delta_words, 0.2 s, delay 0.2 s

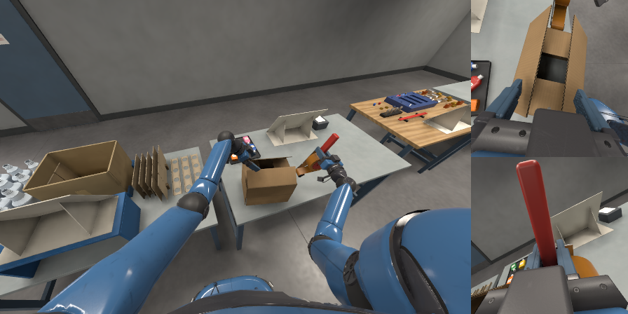R 458 592 601, -13 1 99, 96 26 12, 26. L 102 620 544, 64 77 9, 13 0 -99, 94. Base. Head -9 47. Camera 911, 0 73 68, 100 0 0

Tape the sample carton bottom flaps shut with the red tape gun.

R right 2 tipaway 0 close 26 L right 2 tipaway 0 B502520489
